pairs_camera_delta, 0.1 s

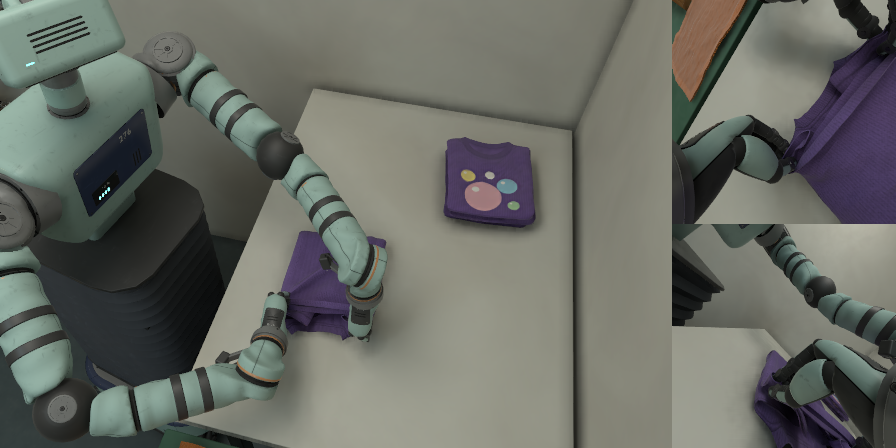R -109 163 1123, 10 8 99, 16 -99 6, 0, tips 13 30 105, 19 41 105, 3 41 105. L 56 184 1104, 23 13 96, 15 -98 10, 0, tips 14 -35 102, 18 -47 104, 3 -47 104. Base. Camera 1018, 0 -62 -79

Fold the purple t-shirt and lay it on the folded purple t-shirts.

R: thumb thumb_x=+2 thumb_y=+18 thumb_z=-7 index index_x=-3 index_y=-12 index_z=-5 middle middle_x=+1 middle_y=-5 middle_z=-3 | L: position x=+0 y=-1 z=+1 thumb thumb_x=+1 thumb_y=-10 thumb_z=-4 index index_x=+0 index_y=+7 index_z=-3 middle middle_x=+1 middle_y=+1 middle_z=+0
